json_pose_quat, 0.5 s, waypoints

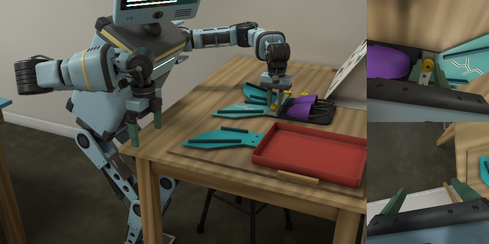R 384 -458 169, 0 0 -100, 0 100 0, 110. L 589 130 58, 1 -1 -100, -100 0 -1, 28. Base. Camera 963 -1298 703, -43 79 -44, 88 47 -3
{"right": {"position": [0.384, -0.458, 0.169], "rotation": [0.000, 0.000, 1.000, 0.000], "gripper": 0.110}, "left": {"position": [0.589, 0.130, 0.058], "rotation": [0.001, 0.708, -0.706, 0.005], "gripper": 0.028}, "base": [0.000, 0.000, 0.000]}

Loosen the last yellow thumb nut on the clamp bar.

{"right": {"position": [0.385, -0.458, 0.169]}, "left": {"position": [0.590, 0.131, 0.056], "rotation": [0.001, 0.698, -0.716, 0.005], "gripper": 0.038}}
